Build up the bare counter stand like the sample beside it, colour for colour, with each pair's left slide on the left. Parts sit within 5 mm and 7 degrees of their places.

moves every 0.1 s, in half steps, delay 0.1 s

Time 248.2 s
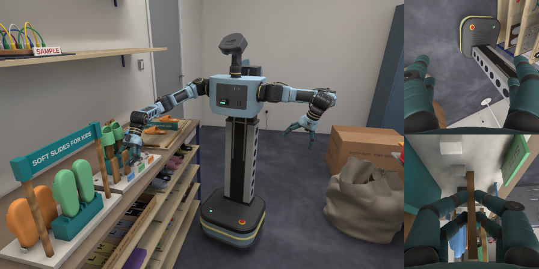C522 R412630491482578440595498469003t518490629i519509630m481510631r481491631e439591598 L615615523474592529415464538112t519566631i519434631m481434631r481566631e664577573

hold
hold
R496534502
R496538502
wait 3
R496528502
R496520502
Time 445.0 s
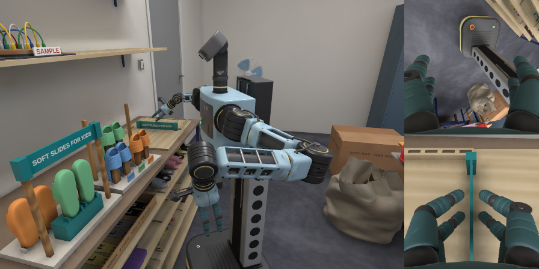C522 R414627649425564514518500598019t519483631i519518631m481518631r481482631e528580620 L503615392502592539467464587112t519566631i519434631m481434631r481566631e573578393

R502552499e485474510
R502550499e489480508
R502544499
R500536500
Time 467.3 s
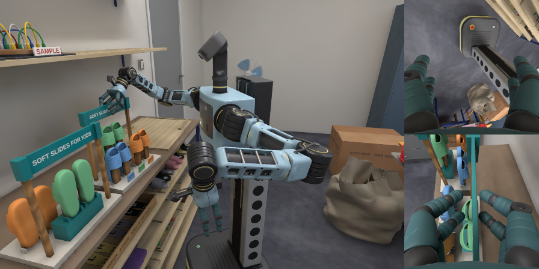C522 R392572509475560424405499531022t519481631i519519631m481519631r481481631e444580603 L502615392502592539467464587112t519566631i519434631m481434631r481566631e573578393

R505470513t500486500i500514500m500514500r500486500
R507446521
R510428526
R526422531t500495500i500506500m500506500r500494500
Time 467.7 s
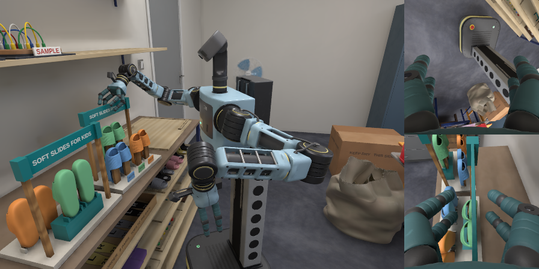C522 R393565512475560424405499531048t519468631i519532631m481532631r481468631e443578602 L502615392502592539467464587112t519566631i519434631m481434631r481566631e573578393

R552426533
R577432533
R593434533r500498500
R598436533
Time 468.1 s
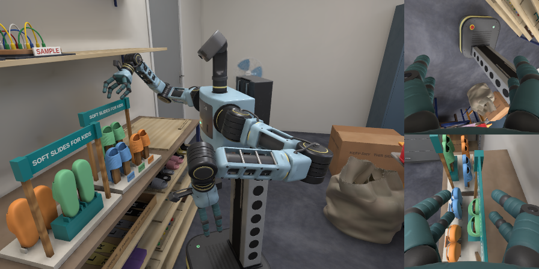C522 R403553517475560424405499531055t519464631i519535631m481535631r481465631e445573605 L502615392502592539467464587112t519566631i519434631m481434631r481566631e573578393

R601440534
R594444530
R583450527
R562464521
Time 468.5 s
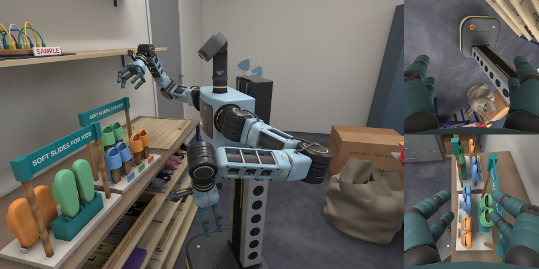C522 R417544521474560424405499531055t519464631i519536631m481536631r481464631e448570609 L502615392502592539467464587112t519566631i519434631m481434631r481566631e573578393

R536478512500498500500
hold
R506496503
hold
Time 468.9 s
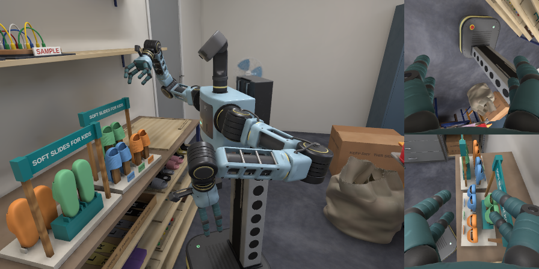C522 R423540523475560424405499530055t519464631i519536631m481536631r481464631e449568610 L502615392502592539467464587112t519566631i519434631m481434631r481566631e573578393

hold
R503486496511496512500t500506500i500494500m500494500r500506500
R502474492522490524500t500512500i500488500m500488500r500512500
R499470482536484537500t500512500i500488500m500488500r500512500
R498472476546478546500t500512500i500488500m500488500r500512500
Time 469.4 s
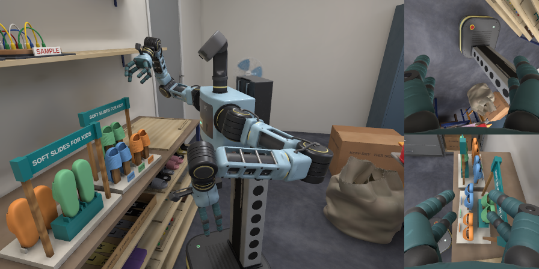C522 R423538522472565429404486525037t519474631i519527631m481527631r481473631e445565604 L502615392502592539467464587112t519566631i519434631m481434631r481566631e573578393

R500482470554474548500t500505499i500493499m500493499r500507499e464436438
R499488469556472549500t500514495i500479493m500479493r500521493e482426451
R499498469559470545500t500505499i500493498m500494498r500507498e500420466
R496504468560468542500t500512496i500482493m500482493r500518493e510420472
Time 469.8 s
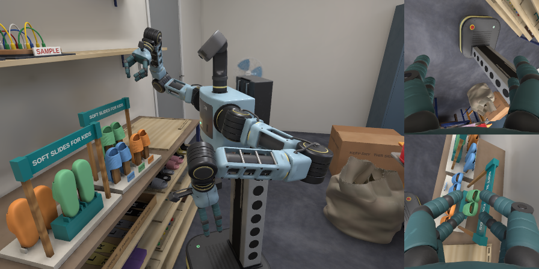C522 R422536517462575446410456500010t519486628i519512628m481512628r481488628e440553595 L502615391502592539467464587112t519566631i519434631m481434631r481566631e573577393

R494512469562466539500t500495503i500507503m500507503r500493503e515422473
R492520468562464534500e519426472
R492528468563464532500e516434466
R492534468563464527500e515438465
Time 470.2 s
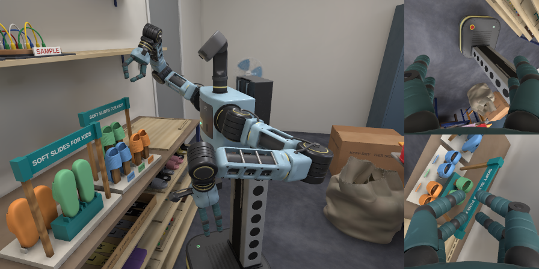C522 R420538512456582464423445469016t519483631i519515630m481515630r481485630e442543592 L502615391502592539467464587112t519566631i519434631m481434631r481566631e573578393

R490544469565462523500t500499500e515442460
R488554470566462521500e509452454
R486570471568462515500e505460451
R484582475569462513500e495474446
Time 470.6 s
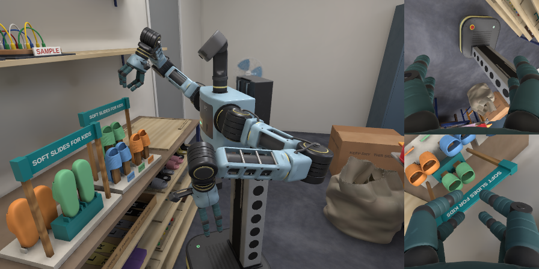C522 R418546507449585486441454434021t519481631i519518631m481519631r481481631e444533585 L502615391502592539467464587112t519566631i519434631m481434631r481566631e573577393

R480602477566462507500e485492444
R478620480562464505500e484500445
R477632487554470502500e483504452
R478636494546476500500e480512459
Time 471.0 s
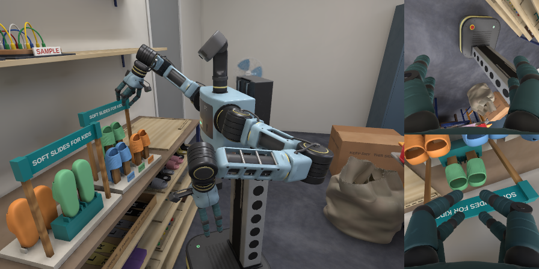C522 R414564503446584507459482411021t519481631i519518631m481519631r481481631e443531576 L502615391502592539467464587112t519566631i519434631m481434631r481566631e573578393

R478628501531482499500e476524470
R474616507521488497500
R468594513
R465572515
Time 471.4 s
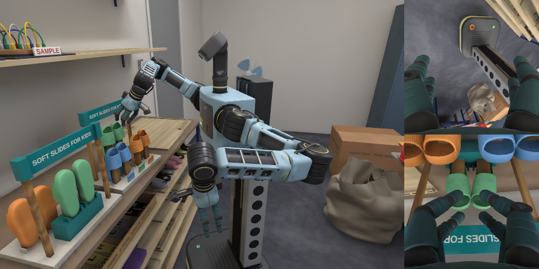C522 R409586504445582518468500405021t519481631i519518631m481519631r481481631e438535570 L502615391502592539467464587112t519566631i519434631m481434631r481566631e573578393

R474544512
hold
hold
R502500504
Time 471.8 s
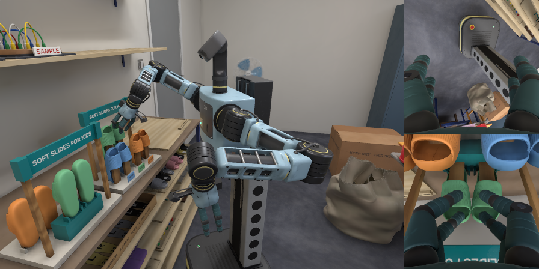C522 R405592505446582518468500405021t519481631i519518631m481519631r481481631e437538571 L502615391502592539467464587112t519566631i519434631m481434631r481566631e573578393

hold
hold
R488504507
R478508510
R474510512
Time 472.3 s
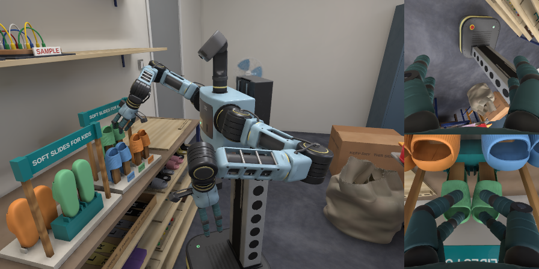C522 R405592505446582518468500405021t519481631i519518631m481519631r481481631e437538571 L502615391502592539467464587112t519566631i519434631m481434631r481566631e573578393

R479508512
R486506508
R492502507
R494500506
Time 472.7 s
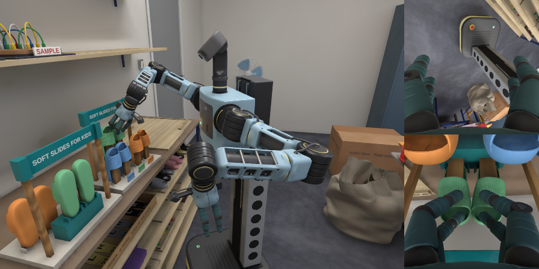C522 R401594506446582518468500405021t519481631i519518631m481519631r481481631e436540572 L502615391502592539467464587112t519566631i519434631m481434631r481566631e573578393

R494500506
R494500506
R494500506
R494498506
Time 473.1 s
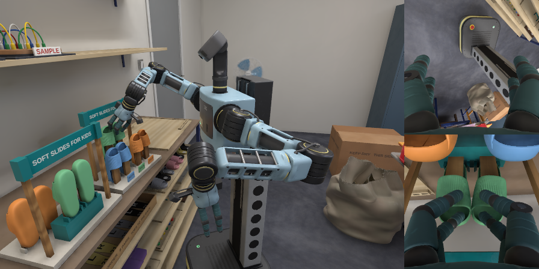C522 R400594507446582518468500405021t519481631i519518631m481519631r481481631e436540573 L502615391502592539467464587112t519566631i519434631m481434631r481566631e573578393

R496498505
R497500504
R499500503
hold
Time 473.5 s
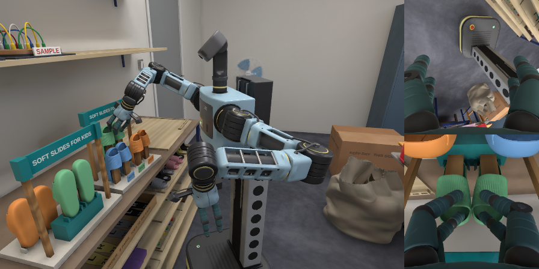C522 R399594507446582518468500405021t519481631i519518631m481519631r481481631e436540573 L502615391502592539467464587112t519566631i519434631m481434631r481566631e573578393

hold
R501498502
R500498500
hold
R500500500
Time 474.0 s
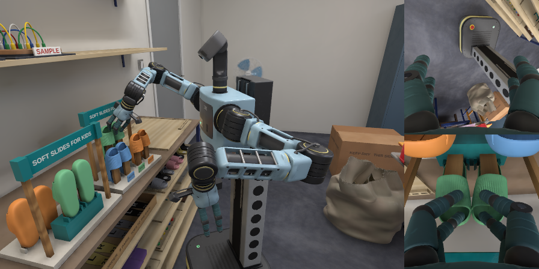C522 R399594507446582518468500405021t519481631i519518631m481519631r481481631e436540573 L502615391502592539467464587112t519566631i519434631m481434631r481566631e573578393

R500500500
hold
hold
hold
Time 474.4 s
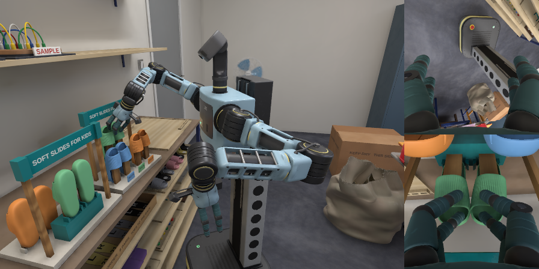C522 R398594506446582518468500405021t519481631i519518631m481519631r481481631e436540572 L502615391502592539467464587112t519566631i519434631m481434631r481566631e573578393

hold
R504498503
hold
R505498502
R505500502
R505500502
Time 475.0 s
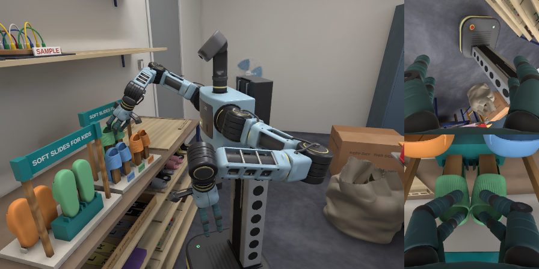C522 R399594506446582518468500405021t519481631i519518631m481519631r481481631e436540572 L502615391502592539467464587112t519566631i519434631m481434631r481566631e573578393

R505500502
R505500502
R507498501
R509498500
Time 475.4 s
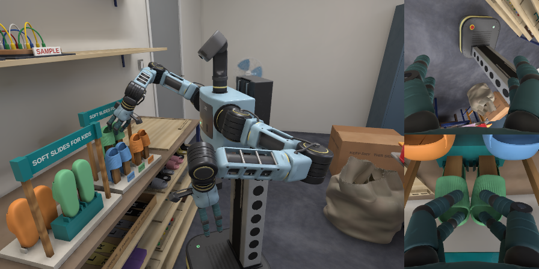C522 R400594506446582518468500405021t519481631i519518631m481519631r481481631e436540572 L502615391502592539467464587112t519566631i519434631m481434631r481566631e573578393

R513498502
R516498505
R521496509500498500500
R523496513
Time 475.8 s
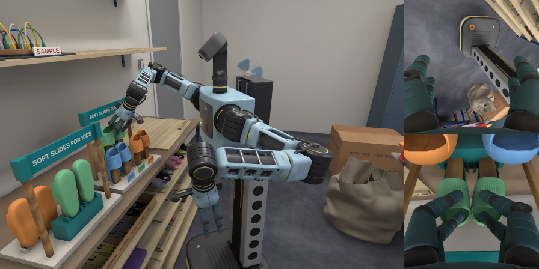C522 R401594506445582518468500405021t519481631i519518631m481519631r481481631e436540572 L502615391502592539467464587112t519566631i519434631m481434631r481566631e573578393

R517496511
R511498508
hold
hold
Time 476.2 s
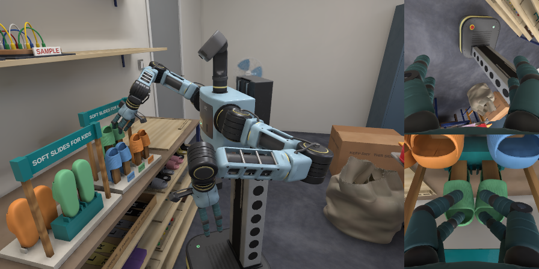C522 R404593507445582518469500405021t519481631i519518631m481519631r481481631e437539574 L502615391502592539467464587112t519566631i519434631m481434631r481566631e573578393

hold
R502498508t500488500i500512500m500512500r500488500
R503498514t500484500i500517500m500517500r500483500
R505498518
R503498519t500492500
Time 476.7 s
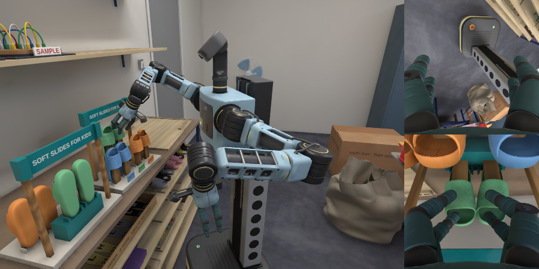C522 R404593509445582518469500405048t519467631i519531631m481531631r481468631e437539575 L502615391502592539467464587112t519566631i519434631m481434631r481566631e573578393

R503498519m500504500
R503498519500502500500
R503498519
R504498520
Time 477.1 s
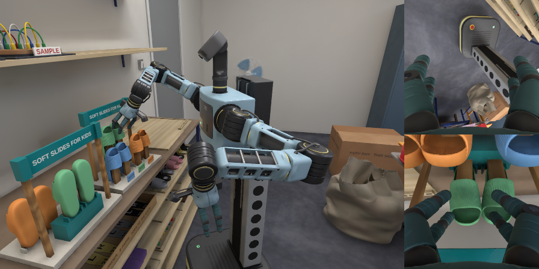C522 R405593511445582518469500405054t519464631i519535631m481535631r481465631e437539577 L502615391502592539467464587112t519566631i519434631m481434631r481566631e573578393

R504496520
R503496519
R503498514
hold
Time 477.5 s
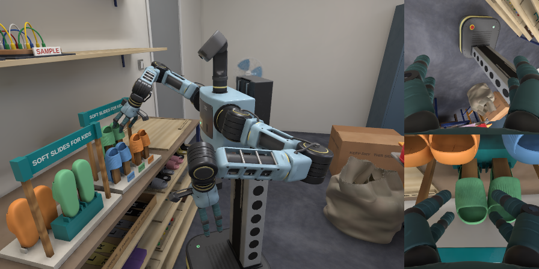C522 R405593514446582518469500405054t519464631i519535631m481535631r481465631e438540580 L502615391502592539467464587112t519566631i519434631m481434631r481566631e573578393

R498500505
R492500507
R489500506
R489498506
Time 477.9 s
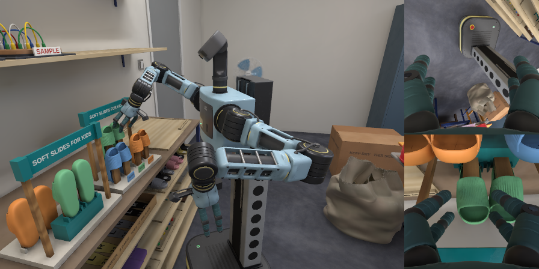C522 R404593515446582518469500405054t519464631i519535631m481535631r481465631e438540581 L502615391502592539467464587112t519566631i519434631m481434631r481566631e573578393

R493498504
R495498503
hold
R496500502
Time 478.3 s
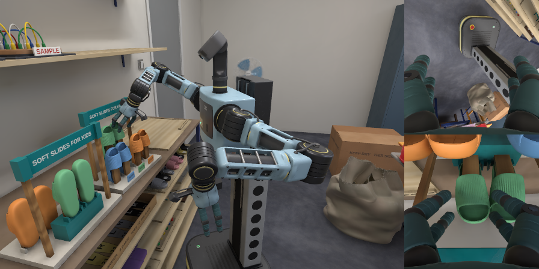C522 R403593515446582518469500405054t519464631i519535631m481535631r481465631e438540581 L502615391502592539467464587112t519566631i519434631m481434631r481566631e573578393

hold
R496500502
R496498502
R496498502
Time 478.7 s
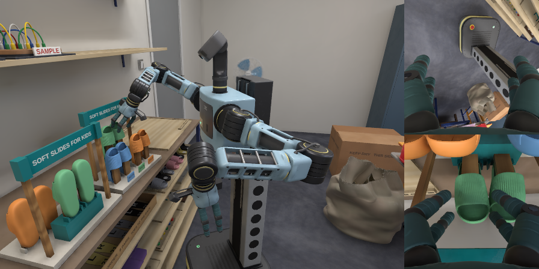C522 R402593515446582518469500405054t519464631i519535631m481535631r481465631e438540581 L502615391502592539467464587112t519566631i519434631m481434631r481566631e573578393

hold
R497500504
R496500502
hold
